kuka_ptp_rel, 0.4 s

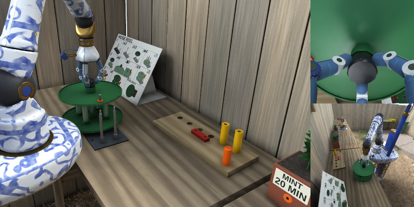R joints -26 19 17 114 -7 49 -7, 366 266 193, 0 0 -100, 59 80 0, 35, tips 0 -25 147, 23 12 146, -23 13 146. Torso joints 582. Base. Camera -22 -800 613, 50 75 -42, 84 -55 2

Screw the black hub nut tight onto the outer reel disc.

PTP_REL {A1 -7.24, A2 -0.59, A3 -8.41, A4 -0.04, A5 3.68, A6 -0.14, A7 42.99}
GRIP(20.3)
